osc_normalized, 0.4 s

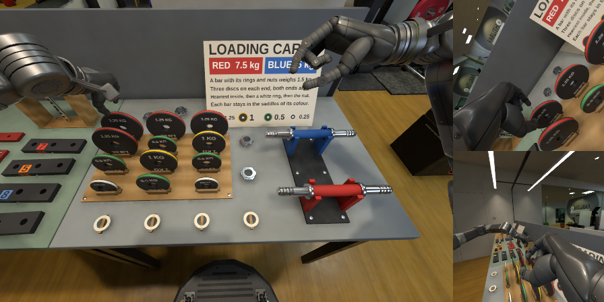R 407 -143 1157, -34 75 -58, 60 64 48, 10, tips 16 29 124, 16 65 125, 6 43 73, -10 40 65, -21 39 58. L 533 301 1004, 18 25 -95, -97 21 -13, 17, tips 15 -24 124, 16 -69 125, 6 -43 75, -10 -40 67, -21 -39 60. Base. Head -2 47. Camera 114 -2 1324, 62 -2 -79, -3 -100 0

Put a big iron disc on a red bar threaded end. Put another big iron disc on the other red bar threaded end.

[0.467, 0.212, -0.278, -0.536, 0.332, -0.341, 0.63, 0.000, 0.000, 0.000, 0.008, 0.003, -0.001, 0.000, 0.000, 0.000, 0.000, 0.000, 0.000, -0.007, 0.000, 0.003, -0.101, 0.227, -0.194, -0.358, 0.212, 0.256, 0.64, 0.000, 0.000, 0.000, 0.000, 0.000, 0.000, 0.000, 0.000, 0.000, 0.000, 0.000, 0.000, 0.000, 0.000, 0.000, 0.000, 0.000, 0.000, 0.000, 0.000]
